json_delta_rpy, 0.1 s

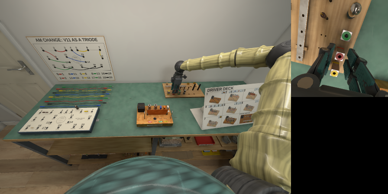R 769 -411 70, 0 -1 -100, -98 17 0, 33. Base. Camera 130 -16 679, 69 -13 -71, -19 -98 0

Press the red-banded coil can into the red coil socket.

{"arm": {"position": {"x": -0.1, "y": 0.2, "z": -3.7}, "rotation": {"roll": 0.2, "pitch": -0.2, "yaw": 0.1}}}
